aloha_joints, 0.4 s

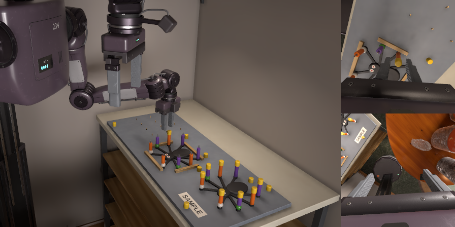R joints -24 146 43 102 -81 49 140, 455 -234 497, 0 0 -100, 0 -100 0, 110. L joints -3 11 15 104 40 -108 102, 394 409 109, 0 0 -100, 42 91 0, 34. Torso joints 842. Base. Camera 694 -865 745, -20 89 -40, 97 24 4
[-0.055, 0.191, 0.268, 1.815, 0.693, -1.878, 1.778, 0.31, -0.416, 2.555, 0.753, 1.778, -1.408, 0.856, 2.435, 1.00, 0.842, 0.000, 0.000, 0.000]

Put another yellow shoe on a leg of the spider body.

[-0.232, 0.088, 0.458, 1.954, 0.707, -1.845, 1.590, 0.31, -0.417, 2.556, 0.752, 1.776, -1.407, 0.856, 2.434, 1.00, 0.842, 0.000, 0.000, 0.000]
